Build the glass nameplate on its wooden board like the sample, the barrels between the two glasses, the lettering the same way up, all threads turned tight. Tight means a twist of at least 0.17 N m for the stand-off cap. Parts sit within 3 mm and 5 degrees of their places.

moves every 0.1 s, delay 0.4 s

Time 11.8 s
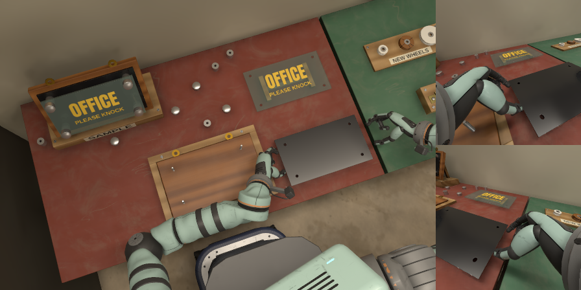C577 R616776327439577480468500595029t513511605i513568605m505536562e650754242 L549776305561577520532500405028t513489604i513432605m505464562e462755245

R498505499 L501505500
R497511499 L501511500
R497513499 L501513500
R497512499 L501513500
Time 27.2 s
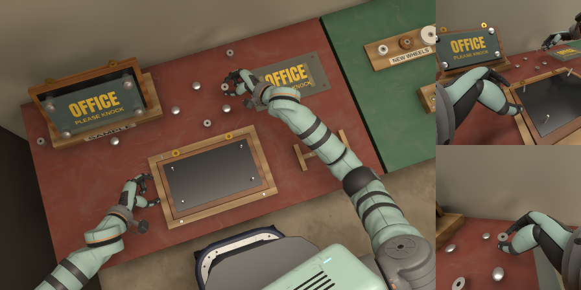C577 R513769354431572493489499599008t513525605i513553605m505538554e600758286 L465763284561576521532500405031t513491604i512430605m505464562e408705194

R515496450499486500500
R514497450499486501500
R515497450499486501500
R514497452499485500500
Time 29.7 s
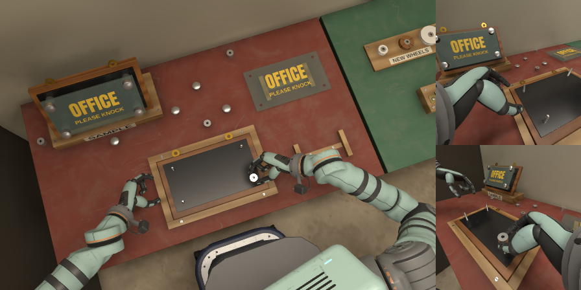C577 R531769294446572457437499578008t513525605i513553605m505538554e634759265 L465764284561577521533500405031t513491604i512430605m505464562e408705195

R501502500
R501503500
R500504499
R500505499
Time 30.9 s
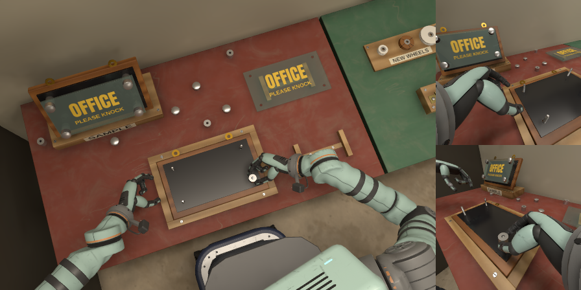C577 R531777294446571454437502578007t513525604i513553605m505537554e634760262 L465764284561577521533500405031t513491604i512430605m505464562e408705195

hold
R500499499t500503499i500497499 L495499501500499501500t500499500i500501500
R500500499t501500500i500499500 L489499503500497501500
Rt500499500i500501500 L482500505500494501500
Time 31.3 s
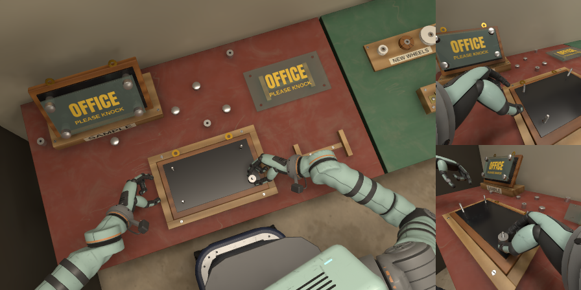C577 R531779295446571454437502578007t513525604i513553605m505537554e634761261 L465763284561577521533500405031t513491604i512430605m505464562e408705195

R501500499t500499500i500502500 L475501508499492501500
R501501500t500498500i500503500 L468501510498491502500e499492501
R501499500500501500500t500497500i500503500 L462501512499489502500e499492501
R501492500500503500500t500492500i500508500m500500502 L460501513499488502500
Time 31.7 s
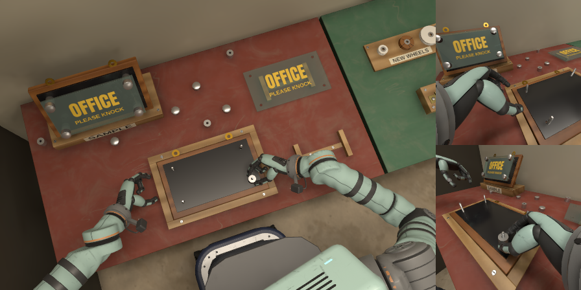C577 R531780294446571454437502578008t513524604i513553605m505537554e634761261 L462764285560577522534500406030t513490604i513431605m505464562e408704194

R501484501500505501500t500487500i500512500 L459501513498488502500
R500478509500507501500t500490500m500500505 L459501513498487502500
R500478519500510501500m500500505e492502505 L459501513499487503500
R500485523500513502500m500500505 L459501513499488503500
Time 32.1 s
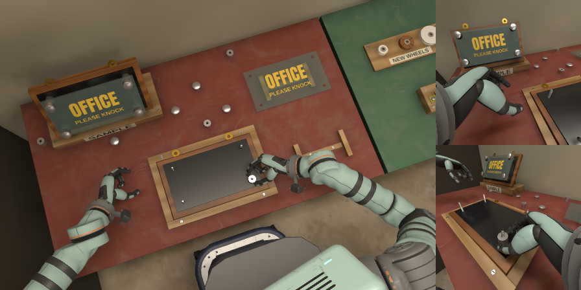C577 R531780295446571455438502578012t513522604i513556606m505537554e634761261 L448765290555579529547499412030t513490604i513431605m505464562e408701194

R500492525500516502500m500499504 L459501514498488502500
R500497534501518502500 L460501514498487502500
R499498543501518502500 L460501513499487503500
R498499547501518502500 L460501513499488503500
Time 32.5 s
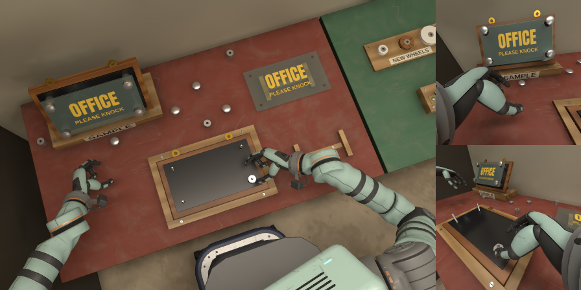C577 R531772299440570461447502585029t512511604i513568606m505537559e632762262 L429766296547581536563498422030t513490604i513431605m505464562e408701196

R498499548501518502500 L459501514498488503500
R498499548501518502500 L459501514498487503500
R498499549501519502500 L461501514499487503500
R498499548501519501500 L466502512499486503500
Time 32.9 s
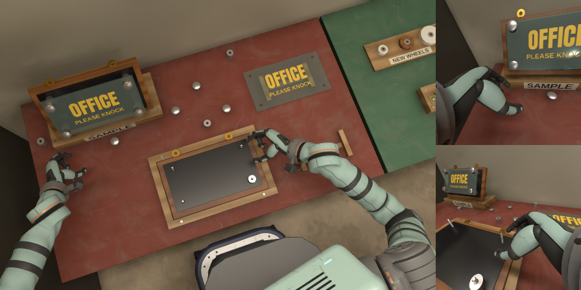C577 R530770315430568478470500595029t512510604i513568606m505536562e625765262 L410767302537583542577498436030t513490604i513431605m505464562e408703200

R498499548501518501500 L472503509498486503500
R498499548501518502500 L476507508499491502500
R498499548501519502500 L479511508
R497499548501519501500e473488525 L488513504e504508514
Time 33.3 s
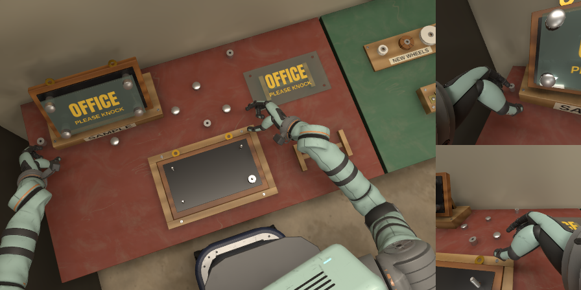C577 R528771338425566498497500600029t512510604i513568606m505536563e613767266 L391769309526585545587499451030t513490604i513431605m505464562e409707207

R497499546501518501500e480482530 L496511501
R499500538501518502500e480484523 L500505500
R499502529501517502500e480486517 L502501499
R499511524501511501500e488486517
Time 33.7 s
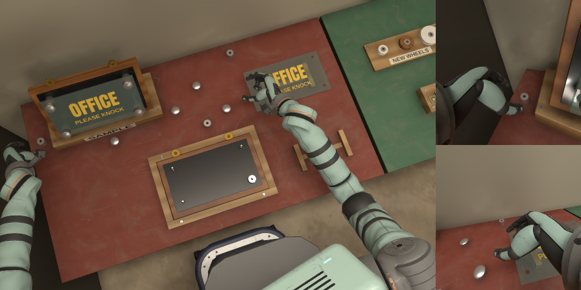C577 R527771360425564519524500597029t512510604i513568606m505536563e598766273 L378773313519586547593500463030t513490604i513431605m505464562e410712215

R500519522e493486517
R501520514e494491510
R501516505e495497504
R501507500e497499502
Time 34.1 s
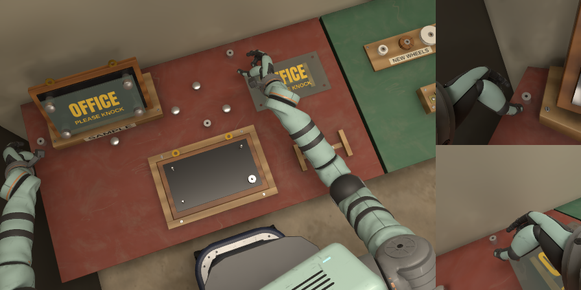C577 R526772378431562538549500587029t512510604i513568606m505536563e590760283 L377777313518586547593500463030t513490604i513431605m505464562e411714217

R501501498e499499501
hold
hold
R488503508500501500500t500503500i500497500 L505506509499499500500t500497500i500503500
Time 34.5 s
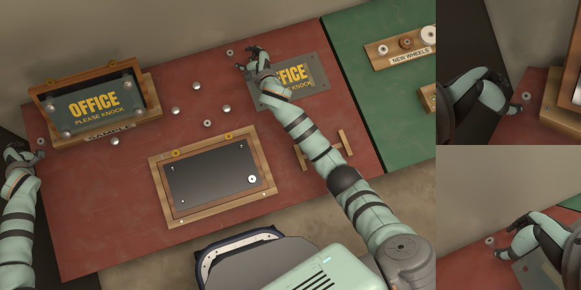C577 R525780385433562541552500586029t512510604i513568606m505536563e588756287 L377777314518586547593501463030t513490604i513431605m505464562e411714217

R477507515t500505500i500495500 L509514517t500495500i500505500
R480505512t500505500 L508514515i500505500
R488501506t500505500i500495500 L505509509t500496500i500505500
R495500502t500501500 L504505503t499500500i500501500
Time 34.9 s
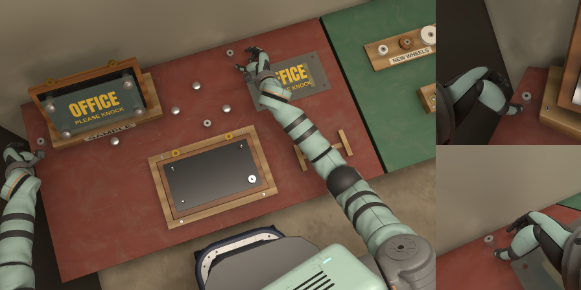C577 R525781385433562541552500586029t512510604i513568606m505536563e588756287 L377777313518586547593501463030t513490604i513431605m505464562e411714217

R500501499t501506499i501493499m500500498 L503503499t500492499i501509499m500500499
R502501498t500499500i500498500m500501500 Lt500499500i500502500m500500501
R502500499t500501500i500501500 L501499499t501493499i501507499m500499500
Rm500500501 Lt500501500i500498500m500500501
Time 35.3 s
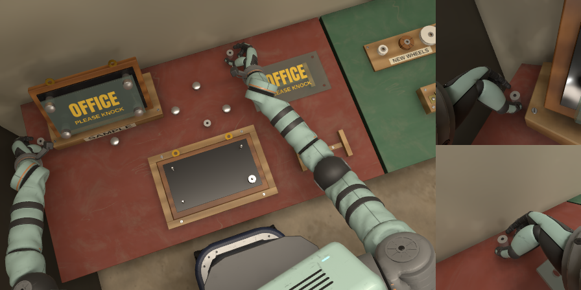C577 R516784390433562541552500585022t513515604i513563606m505536563e578749292 L379783320518587546593500464023t513485604i513436605m505464562e414719223

hold
hold
hold
L502497499
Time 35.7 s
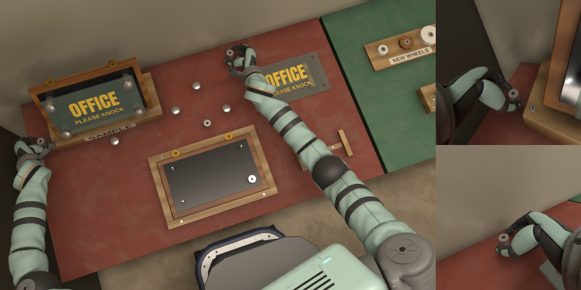C577 R516785390433562541552500585019t513517604i513560605m505537562e577749292 L380784320518587547593500464016t513482604i513441605m505464562e415720224

R502497498 L502497499
L502497499
R502498499
hold
hold
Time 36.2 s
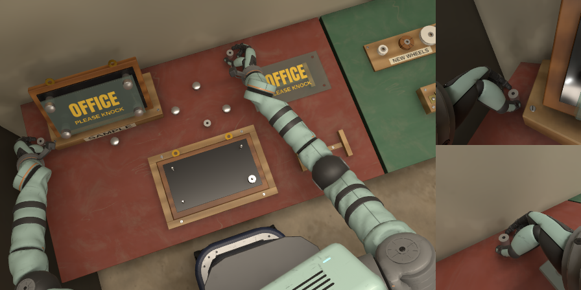C577 R516785390433562541552500585019t513517604i513561605m505537562e577749292 L380784320518587547593500464018t513482604i513440605m505464563e415720224

R501500499t500505500i500495500 L502500499t500496500i500503500
R501501499 L502501499
R501500499i500495500 Li500503500
Rt500504500i500494500 Lt500497500i500503500
Rt500504500i500494500 Lt500497500i500503500
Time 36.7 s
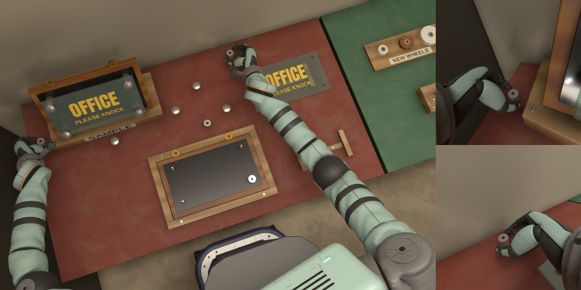C577 R516785390433562541552500585019t513517604i513561605m505537562e577749292 L380784320518587547593500464018t513482604i513440605m505464563e415720224

Ri500494500 Li500503500
Rt500501500i500497499 L501498499t500497500i500503500
Rt500506498i501493497m500500498 Lt500497500i500503500
Rm500500497 Lt500502500i500504500
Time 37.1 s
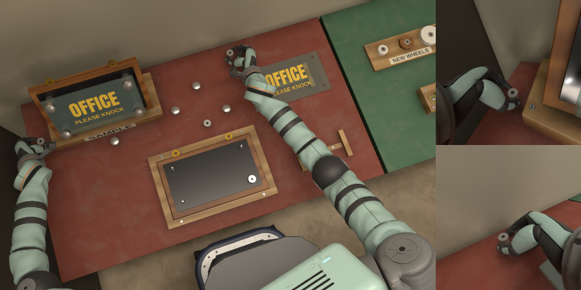C577 R516786390433562541552500585011t513522604i513556606m505536562e577749292 L380785320518587547593500464012t513478604i513443605m505464563e415720224

Rt500509498i501493498 Lt500499500i500502500m500500499
Rm500500497 Lt500494498i500505498m500500497
Rm500500497
Rt500507498 Lt500492498i500505498m500500497
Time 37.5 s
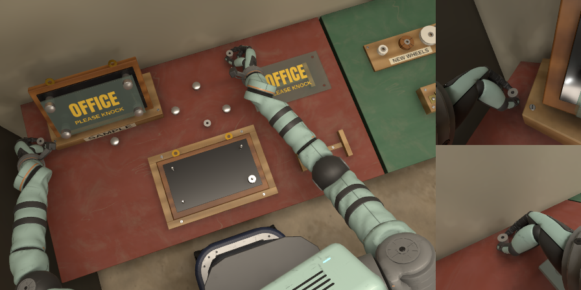C577 R516786390433562541552500585009t513523605i513553605m505537562e577749292 L380785320518587547593500464009t513476604i513445605m505464563e415720224

Rm500500497 Lm500500497
Lt501494499i501506499
L502497498m500500497
R502494499500499500500m500501498 L503491495
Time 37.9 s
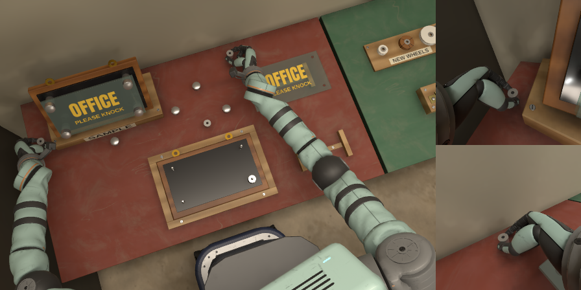C577 R516786390433562541552500585008t513524604i513553605m506537558e577749292 L380785320518587547593500464007t513475604i513447605m505464560e415720224

R502488499500498500500 L504484492500501500500
R502481498500497500500 L506474487500502500500m500500498
R501476496500497501500 L510467481500502500500
R502472489500496501500e513504500 L519466477500504500500
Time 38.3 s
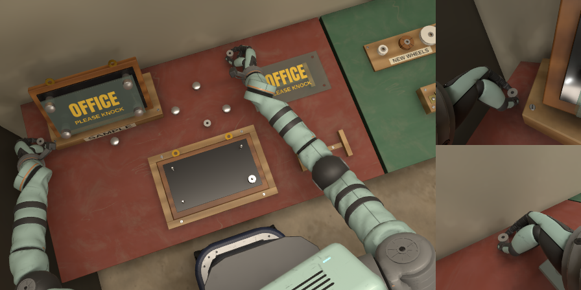C577 R516786390433562541552500585008t513524604i513553605m506537556e577749292 L380785320518587546593500464007t513475604i513447605m505463557e415720224

R504471482500494500500 L528470477500507500500
R504479479500490500500 L534480480500511500500
R504488477500487500500 L539490484500516499500
R504493471500487500500 L544496485500518499500
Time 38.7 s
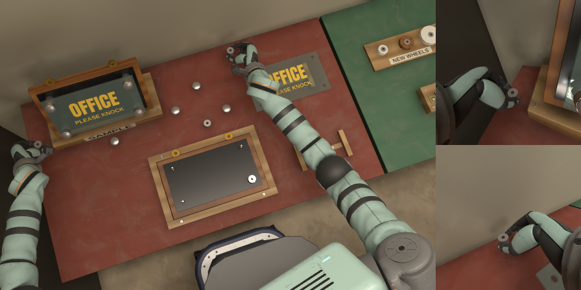C577 R516779390431562539549500587009t513524604i513553605m506538554e580750292 L382775314518587546593500462007t513475604i513447605m506463555e411714215

R504496464500487501500 L548498483499518499500
R504496460500487501500e530510489 L551497482499518500500
R505495460500487500500 L552496482500518500500
R506496461499487500500 L552497483500518499500e500491496
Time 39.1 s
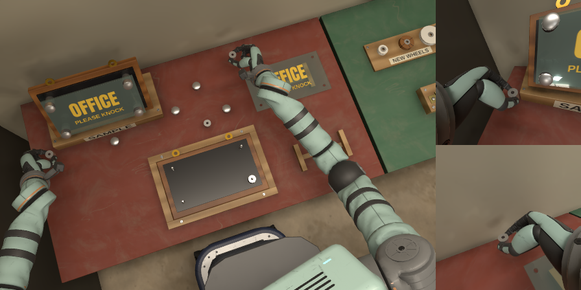C577 R518770380427562529537500593009t513524604i513552605m506538554e589754290 L396767306525587543585501448007t513475604i513447605m506463555e408705204

R505497461499487501500 L552498483500519499500
R504497461500487501500 L552498483500519499500
R504496461500487500500 L551497483500518499500
R505496461500487500500 L552497483500518499500
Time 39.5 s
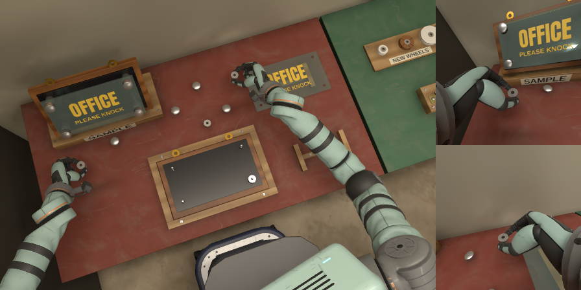C577 R519768363423562515518499598009t513524604i513552605m506538554e602759284 L418766298535587534568501427007t513475604i513447605m506463555e408701198

R505496461499487501500 L552498483500518500500
R504496460499487501500 L552498483500518500500
R504496462500487500500 L552497483499518499500
R504497470500486500500 L549497484499518499500
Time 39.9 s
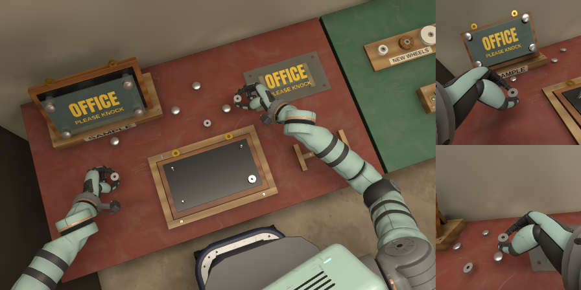C577 R521767346422562500499500600009t513524604i513552605m506538554e613760279 L441766291544587523546500411007t513475604i513447605m506463555e408698197

R503499478499487501500 L544498486500518499500
R502501480499492501500 L536500489500515500500
R502502480 L527502491500510500500
R502504486500499500500 L519505493500505499500
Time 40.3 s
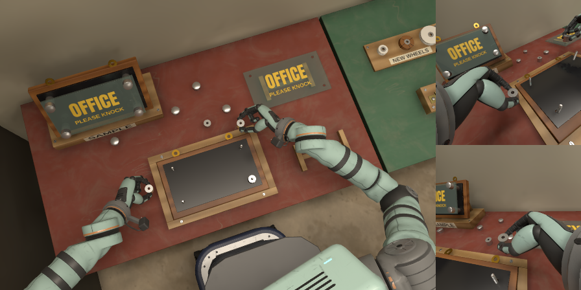C577 R523766328423562485480500598009t513524604i513552605m506538554e623759276 L464765284548587510521500402007t513475604i513447605m506463555e408701199

R501505492 L512507495
R501504497 L506505497
hold
hold
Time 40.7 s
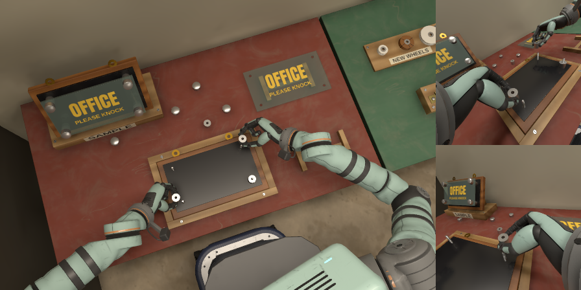C577 R524767318425561475469500595009t513524604i513552605m506538554e629757274 L480766279549587500499500400007t513475604i513447605m506463555e408706205

L501498499
hold
hold
L500499499
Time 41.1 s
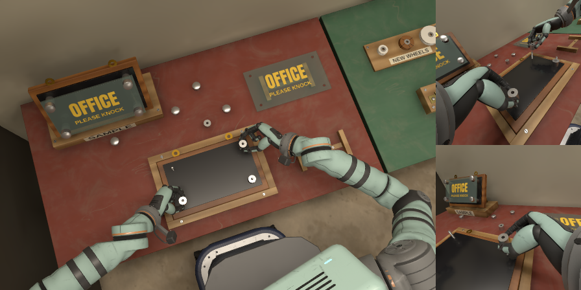C577 R524769317425561475468500595009t513524604i513552605m506538554e629758272 L483768277550586499498500400007t513475604i513447605m506463555e409710205

R500499499 L500500500
Rt501508498
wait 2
R500501500500500499500 L500501499501500500500
R499503501499500499500 L499503499
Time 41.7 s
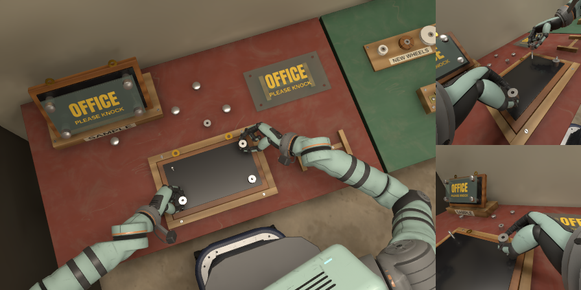C577 R524769317425561475468500595009t513524604i513552605m506538554e629758272 L483769277550586499498500400007t513475604i513447605m506463555e409710205

R499503500 L499503499501500500500
R500504500 L500503500
R501504500500500499500 L501504500
R501504499 L501505499
R501506499500500500500 L500506498
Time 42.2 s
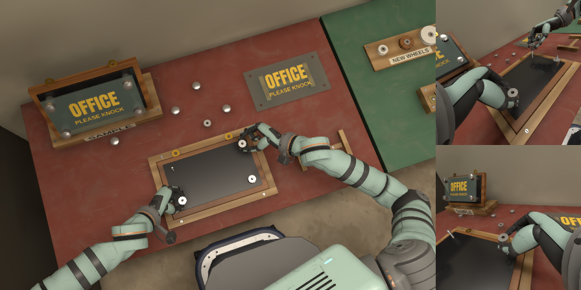C577 R524770317426562474468501595008t513524604i513552605m506538554e629758273 L482770277550586500498501400007t513475604i513447605m506463555e409710205

R501508499 L500508499
R501510499 L501510499
R501511499 L501511499
R501509499 L500508499
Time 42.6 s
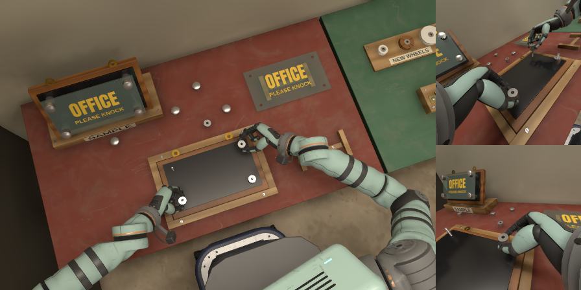C577 R524772317426562474468502595008t513524604i513552605m506538554e628759272 L482772278550586500498501400007t513475604i513447605m506463555e409712205

R501507500 L500505499
L501502499
R500499499 L501500500
hold
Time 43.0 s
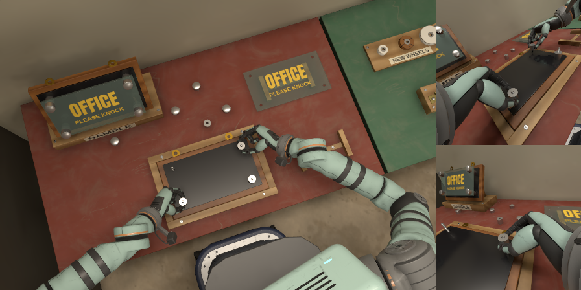C577 R524777317426562474468502595008t513524604i513552605m506538554e628760271 L482777277550586500498501400007t513475604i513447605m506463555e410716204

hold
R501499499t501506499i501495499 L501499499t501496499i501505499m500499500
R501500499t500502500i500498500 Lt500499500i500502500m500499500
Rt500499500i500501500 L500500499t500501500i500499500m500501500
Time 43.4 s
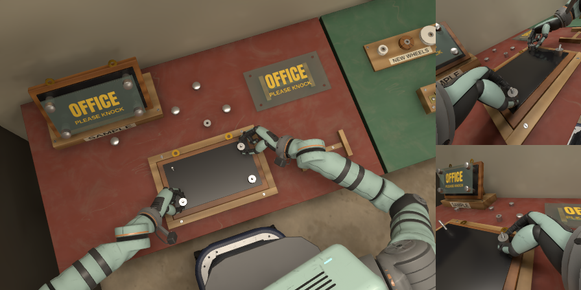C577 R524779317426562474468502595008t513524604i513552605m506538554e628760270 L482779278550586500498501400007t513475604i513447605m506463555e410717204

R500500500t500499500 Lt500501500i500499500m500501500
Rt500498500i500502500 L500500499t500502500i500498500
Rt500498500i500503500 L501499500t500503500i500497500
R502496499t500494500i500507500m500500501 L501492500t500506500i500494500m500500501
